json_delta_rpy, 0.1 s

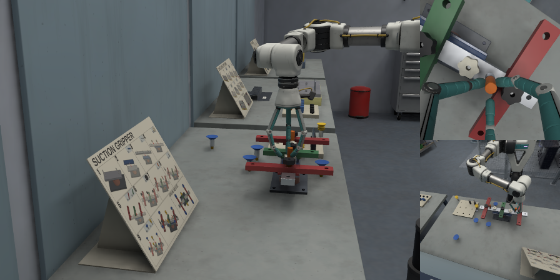R 479 37 147, -4 0 -100, 1 100 0, 24, tips 0 -13 200, 13 8 201, -23 13 199. Base. Camera 455 1519 603, 17 -95 -27, -98 -18 0

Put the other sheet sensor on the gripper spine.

{"arm": {"grip": 0.12, "index": {"index_x": 3.0, "index_y": 2.0, "index_z": 1.0}}}
